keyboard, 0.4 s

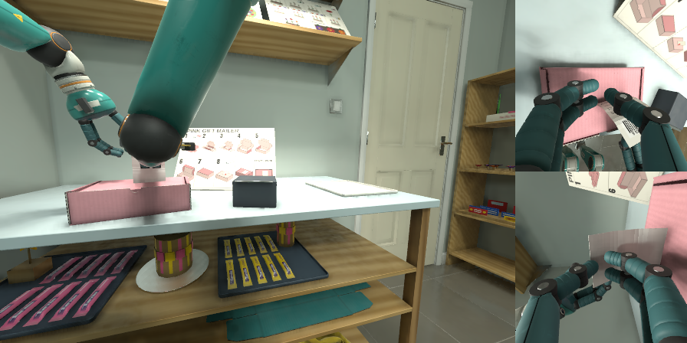R -274 -15 437, -55 3 84, 2 100 -2, 7, tips 0 -12 143, 12 12 145, -12 12 145. L -371 -12 474, 26 88 40, 85 -40 33, 6, tips 0 12 145, 12 -11 146, -12 -11 147. Base. Head -8 6. Camera 948, 0 11 99, 100 0 0

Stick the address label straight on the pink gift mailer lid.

R> r4 w1 i2 j1 thumb 0 1 1 index 0 -3 1 middle 0 -1 1 L> a2 r2 s1
